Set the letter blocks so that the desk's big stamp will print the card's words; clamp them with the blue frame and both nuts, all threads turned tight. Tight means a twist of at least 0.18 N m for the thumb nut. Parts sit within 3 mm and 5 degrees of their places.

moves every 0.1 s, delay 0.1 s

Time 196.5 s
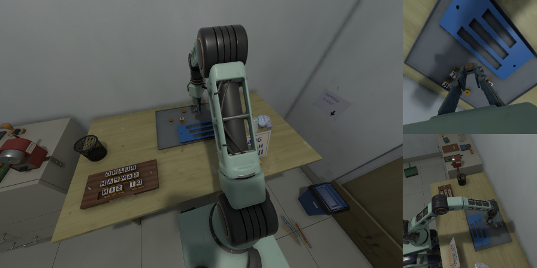C549 R493630405501600500473500404021e508525326

R466495460501463499500e499479475
R462498455501459498500e499480474
R462499453500458498500
R461500454499457499500
R461500453499457499500
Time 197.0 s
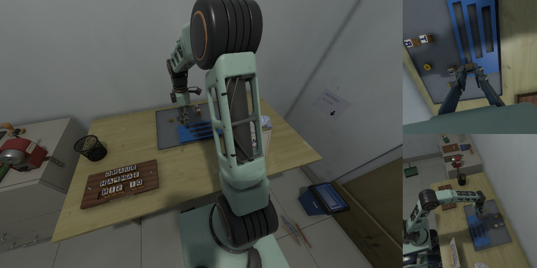C549 R473629382503600503547501412021e506515312

R461500454499457498500
R460500453499457498500
R461501454499457498500
R462500454499458498500
R461500453499458497500
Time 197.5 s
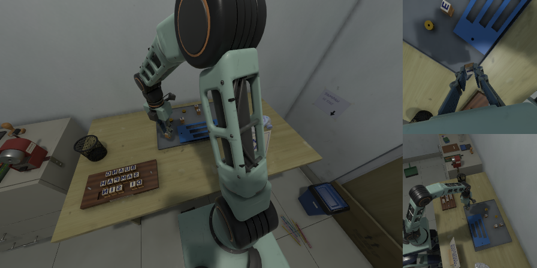C549 R451629357504600504596497473021e503511304

R461500454499458497500
R461500454499457497500
R461500454498457497500e488504500
R461500454498458497500e486506503
R461501454498458497500
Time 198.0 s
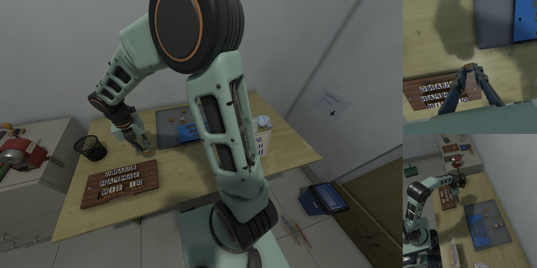C549 R430629332506600506586492551021e496512301

R461501454498458497500
R461500453498457497500
R461500454498457497500
R461500454498457496500
R461501454498458496500
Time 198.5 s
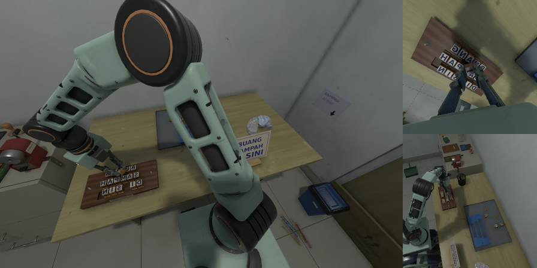C549 R408629308507599508521490597021e482519302

R463501456498461497500
R472502467498470498500
R482503479499480498500
R491502490499490499500
Re498503503
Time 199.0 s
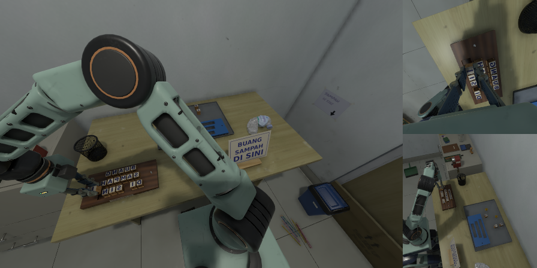C549 R395630292508599509473493596021e470527301

R500499500500500501500
hold
R500501499
R501507500
R501514500
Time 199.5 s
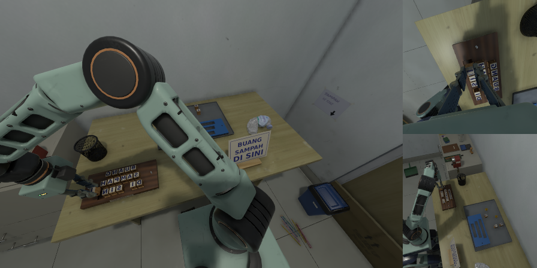C549 R395631292507599509473493596021e469527302

R501516499
R501514499
R500510500
R500506501
R499503498
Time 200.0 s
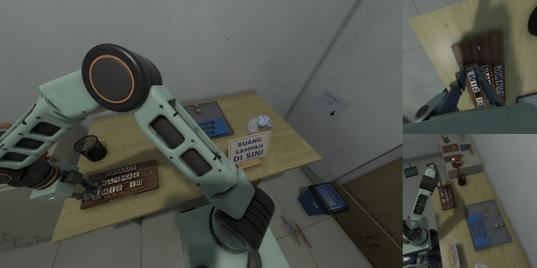C549 R395637292507599509473493596021e468529303

R498502496500500501500
R499503498497500502500
R500503501495500504500
R501504502493500505500
R502504502494500505500
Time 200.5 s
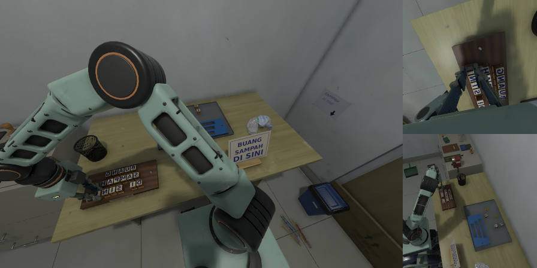C549 R395639292502600503473498596021e470529306

R501502502496500503500
hold
hold
R500501500501500500510
R500501500500500500507
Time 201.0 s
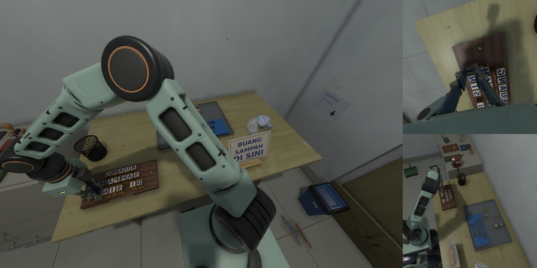C549 R396639292500600500473500596021e472528307

hold
hold
R500499500
R500493500
R501486501
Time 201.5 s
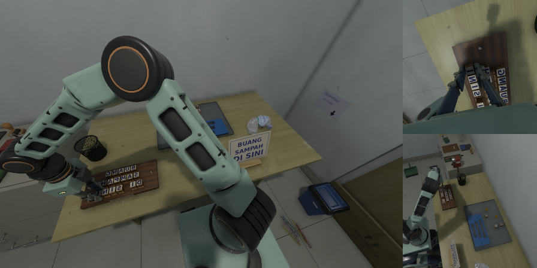C549 R396638292500600500473500596028e473528307

R507484506
R516488514
R529493525e528487509
R539497533e535486510
R544499537e539485508
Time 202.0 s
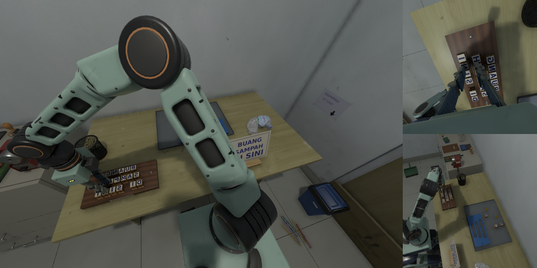C549 R407633302499600500473500596028e485521310

R546500538e539486506
R545500538e537487504
R545500538500501499500e535489501
R545500538e534491500
R545500538e533492499
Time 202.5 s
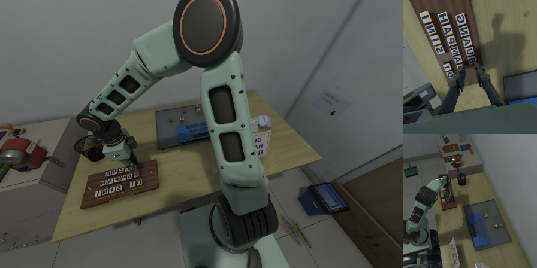C549 R432633322499600500474500596028e506514311

R545500538e531493498
R546500538e529495498
R546500538e528497499
R546500538
R545500538
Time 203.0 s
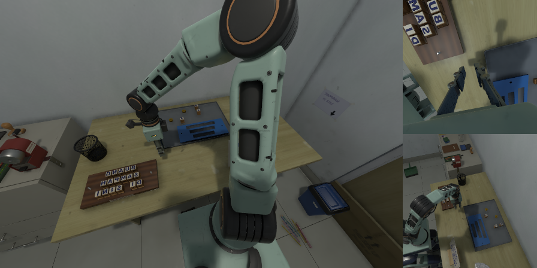C549 R457632342499600499473501596028e522512310

R545500539501501499500
R545500538
R545500538
R546501538e524507508
R545501539
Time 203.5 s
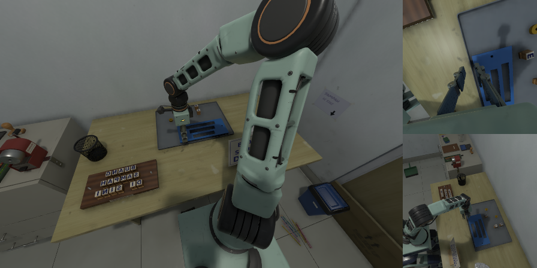C549 R482633363499600500474500597028e535514312

R545502538
R542504535
R533512527
R521519518
R510514509
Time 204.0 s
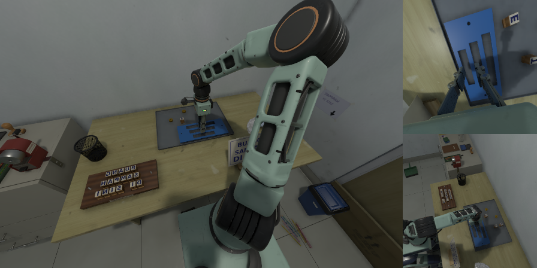C549 R501638379499600499474500597028e544521318

R503505502
hold
R499500500500501500500
hold
hold
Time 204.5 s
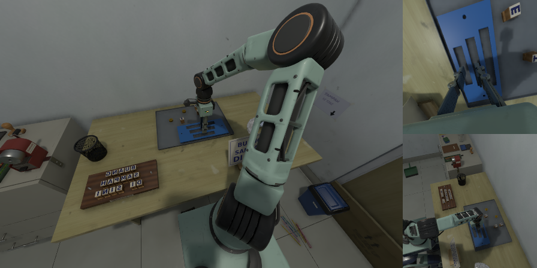C549 R502639380499600500475500597028e544521319

R500504500
R499509501
R499511501
R500511500
R500508500
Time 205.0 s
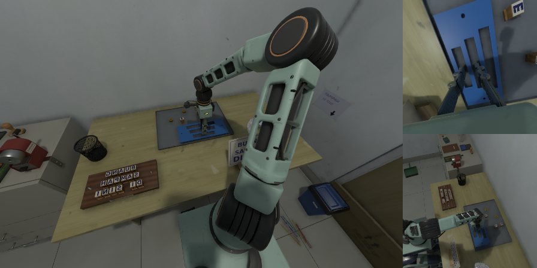C549 R502643380500600499475500597028e544523321

R499505502
R498503506
R498502509
R498501510
R498499509
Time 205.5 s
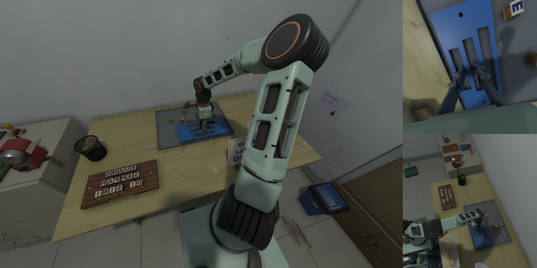C549 R501645383499600499475500597028e544525324

R498497506
R499495501
R500492500
R500491502
R499493507
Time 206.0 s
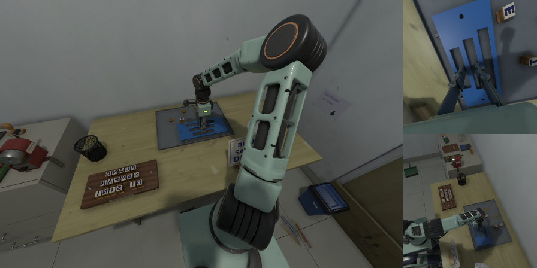C549 R500642385499600500475500597028e543525324

R497495511
R498498508
R499500503
hold
hold
R500500500500500500540
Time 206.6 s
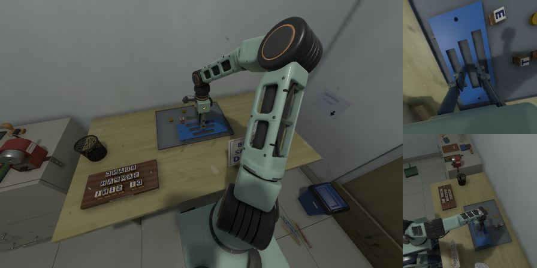C549 R499641388499600500475500597028e543526325

R500500500500500500540
R500500500500500500540
R500500500500500500540
R500500500500500500540
R500500500500500500540
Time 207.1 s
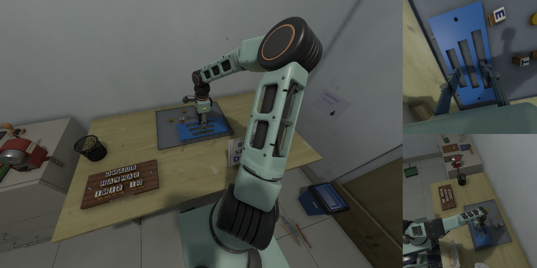C549 R499641388500600500475500597072e543526325

R500500500500500500540
R500500500500500500540
R500500500500500500531
hold
hold
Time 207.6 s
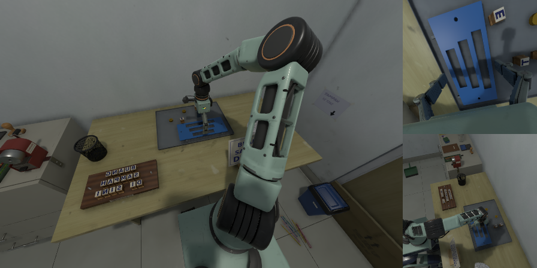C549 R499641388500600500475500597138e543526325

hold
R500501500
R500507500e502505504
R500514500e502508507
R500517501e500507507
R500515500e499506506
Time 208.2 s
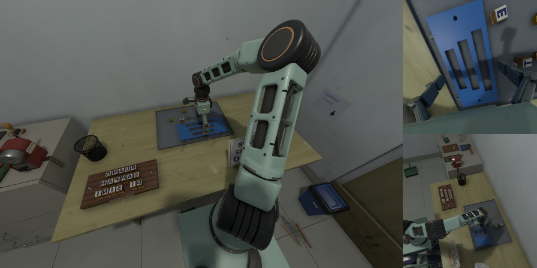C549 R499645388500600499475500597138e543529328

R500511500e499504504
R500507500e500503503
Re500501502
hold
hold
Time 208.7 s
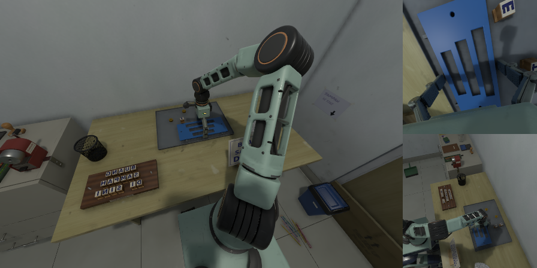C549 R499649388500600500475500597138e543530329

hold
R500500500500500499460
R500500500500500499460
R500500500500500500460
R500500500500500501460
R500500500500500500490
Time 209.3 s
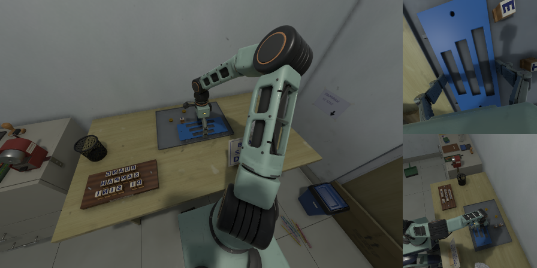C549 R499649388500600499475501597127e543530329

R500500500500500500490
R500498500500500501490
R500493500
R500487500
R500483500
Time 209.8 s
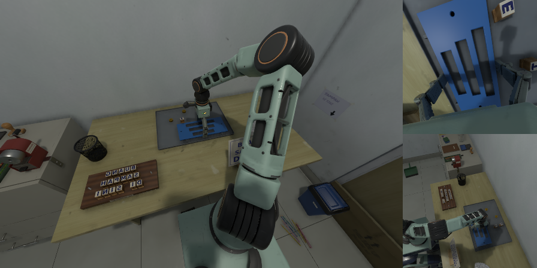C549 R499647388499600499475500597127e543529328

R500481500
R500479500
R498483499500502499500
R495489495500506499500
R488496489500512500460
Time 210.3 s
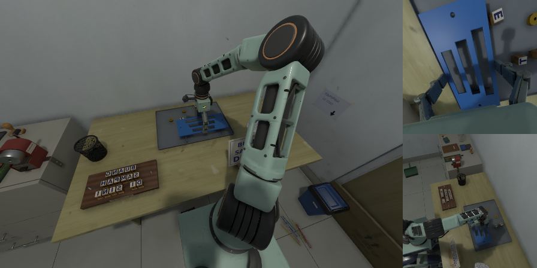C549 R499638388500600500477500597118e542524324

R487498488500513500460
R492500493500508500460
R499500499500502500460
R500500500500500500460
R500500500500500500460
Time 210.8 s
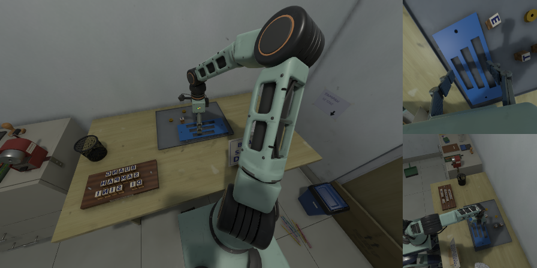C549 R495637384500600500491500600077e539522322

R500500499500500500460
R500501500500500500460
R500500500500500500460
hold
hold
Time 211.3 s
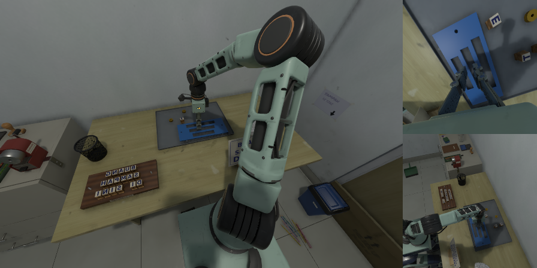C549 R495637384500600500492500600005e539522322

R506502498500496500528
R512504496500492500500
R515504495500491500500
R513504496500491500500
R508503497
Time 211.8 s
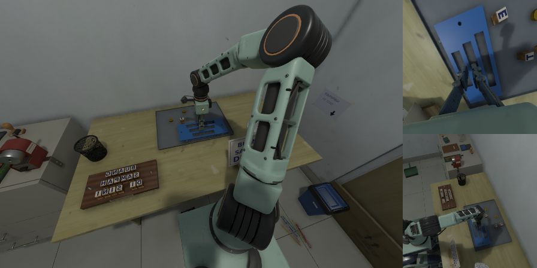C549 R500638382500600500481500598026e542522320

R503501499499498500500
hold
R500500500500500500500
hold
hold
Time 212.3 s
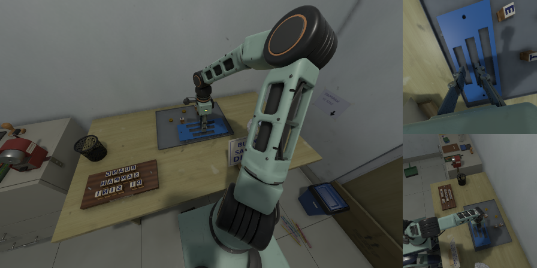C549 R501639382500600500477500597028e543522320

R500505500
R500510500
R500512500
R500511501
R500508501
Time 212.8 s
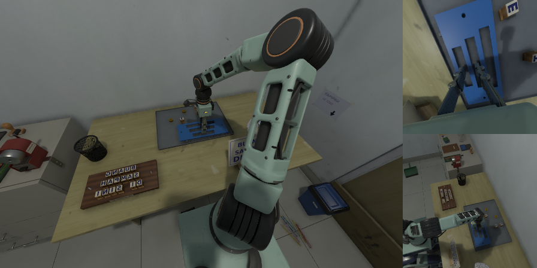C549 R501643382500600500477500597028e543524323

R499505502
R498502504
R498501507
R499500508
R499500508
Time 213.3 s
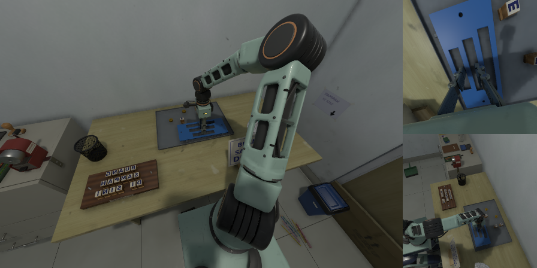C549 R501645384500600500477500597028e543526325

R499498504
R499495501
R500492500
R500491501
R498493507
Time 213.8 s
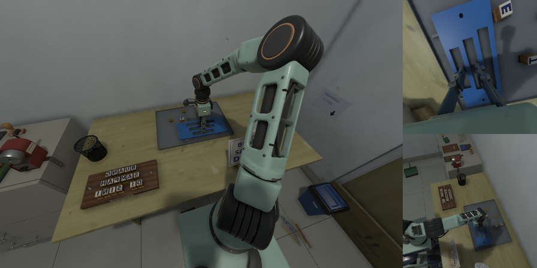C549 R500642386500600500478500597028e542525324

R497495511
R498498509
hold
hold
hold
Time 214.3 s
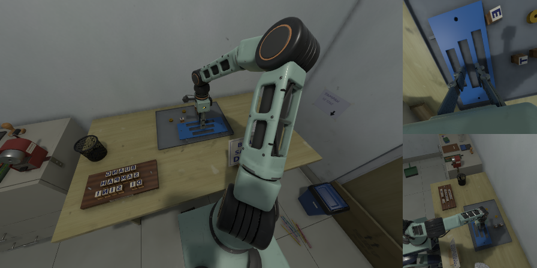C549 R500641389500600500477500597028e542526326

R500500500500500501540
R500500500500500501540
R500500500500500500540
R499500500500500500540
R500500500500500500540
R500500500500500500540
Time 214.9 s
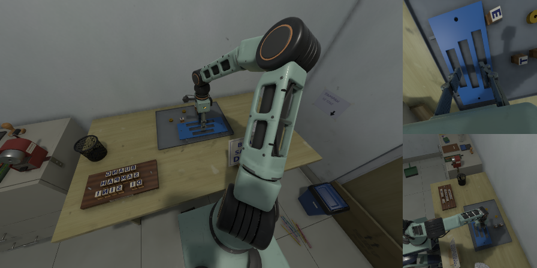C549 R499641389499600500478500597067e542526326

R500500500500500500540
R500500500500500500540
R500500500500500500535
R500500500
hold
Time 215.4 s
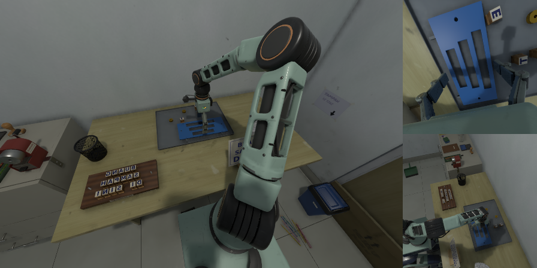C549 R499641389499600500477500597137e542526326

hold
R500504500
R500512501
R500518501
R500517500
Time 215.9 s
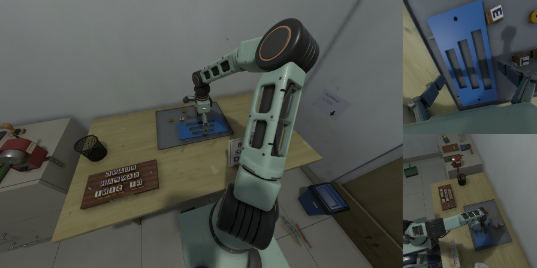C549 R500644389499600499477500597138e542528328

R500513499
R500509500
R500505501
hold
hold
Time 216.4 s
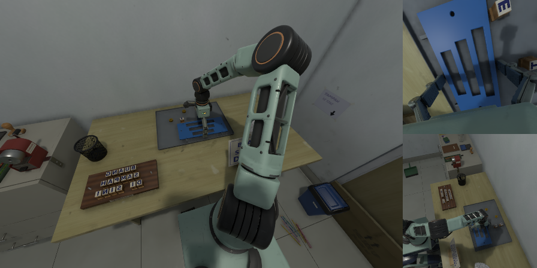C549 R499649389499600500477500597138e542530330

hold
R500500500500500500460
R500500500500500500460
R500500500500500500460
R500500500500500500460
R500500500500500500490
R500500500500500500490
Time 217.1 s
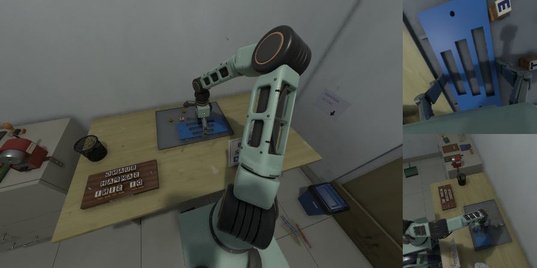C549 R499649389499600500477500597127e542530330

R500498500500500500490
R500494500
R500488500
R501483500
R500480500e503493492
R500479500e503494493
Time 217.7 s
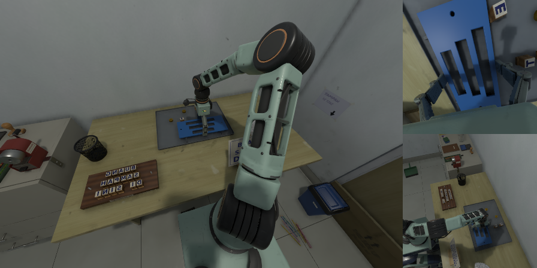C549 R500644389499600500477500597127e542527327

R500484500
hold
R500499500
hold
hold
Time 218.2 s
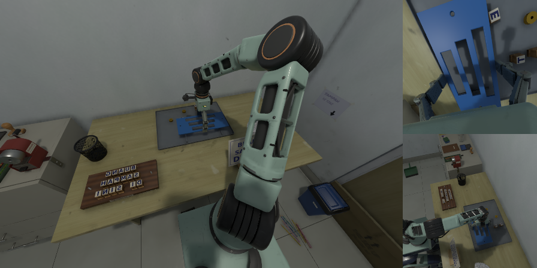C549 R500639389499600500477500597127e543526325

R497498497500504500500
R492495492500508500500
R484495485500515500500
R477497479500523500500
R472499473500528499500
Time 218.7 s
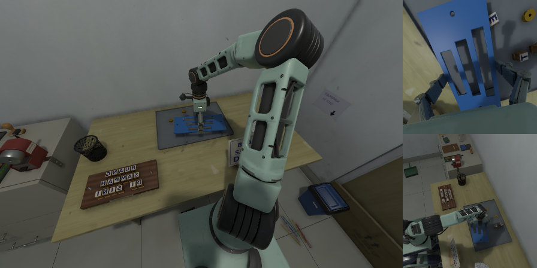C549 R493637383499600500500500600127e537522322

R468499469500531500500
R466499468500534500500
R467500468499534500500
R467500468499534500500
R466499468500534501500
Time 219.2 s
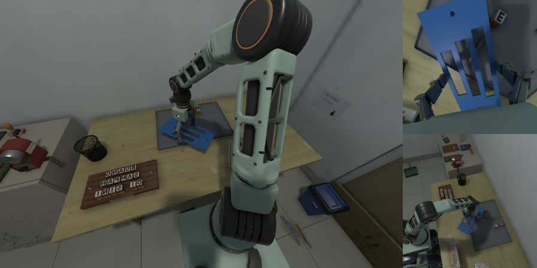C549 R476637366500600500559500581127e523514314

R467499468500533501500
R467500468499534500500
R466500468499534500500
R466499468500534500500e481496489
R467499468500534500500
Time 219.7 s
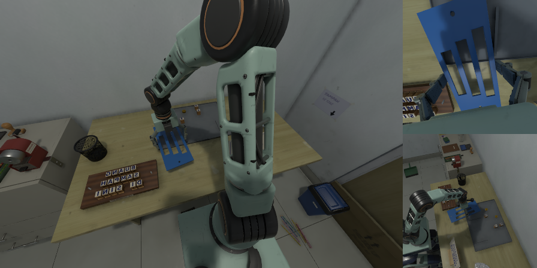C549 R457637349501600500595499530127e510511307

R467500468500534501500
R466500468500534501500
R467499468500534501500
R466499468499534500500
R467499468500534500500
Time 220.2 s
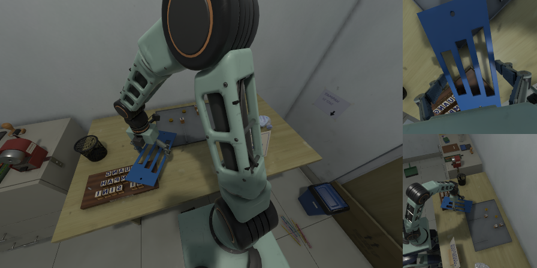C549 R439637332501600500594499467127e499511300

R467500468500534501500
R466499468500534501500
R467499469500533501500
R467500468500533501500
R470500471500531501500
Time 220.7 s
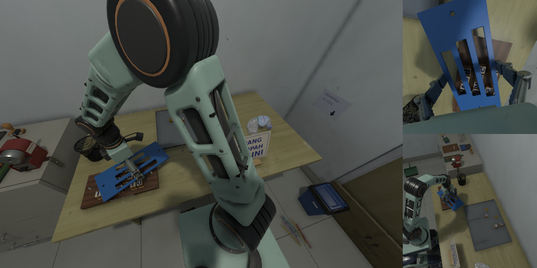C549 R421637315501600500556500417127e487512293

R475501476500526500500
R482502483499518500500
R489504489500511501500
R495503496500505501500
hold
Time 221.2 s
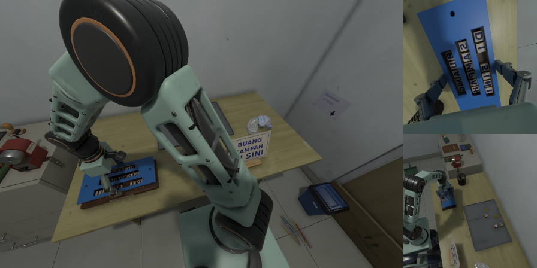C549 R412639307500600500528500404127e480515290

hold
R501499500500500500500
R500500500
R500502500500501500500
R500504500
R500505500
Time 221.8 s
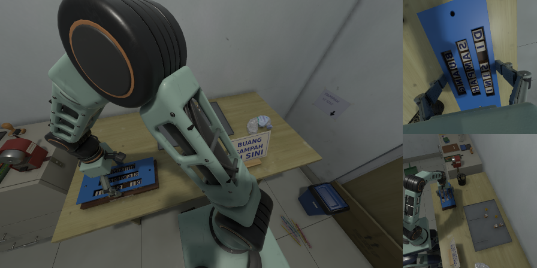C549 R412640307500600500527500404127e480515290

R500505500500500499500
R500505500
R500505500
R500504500
R500504500
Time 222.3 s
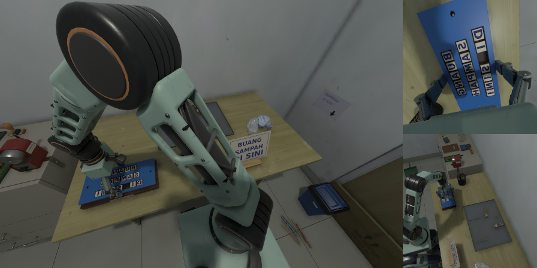C549 R412643307501600500527500404127e478516291

hold
hold
hold
R500502500
R501504500
